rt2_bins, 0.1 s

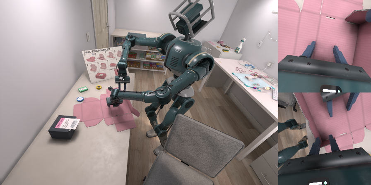R 477 -32 909, 4 19 -98, 99 -12 1, 30. L 562 43 838, 0 -48 -88, -100 1 0, 60. Base. Camera 682 791 1551, -31 -73 -61, -94 32 10

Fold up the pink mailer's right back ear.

0 139 121 129 132 124 94 255 128 128 128 128 128 128 116 128 128 128
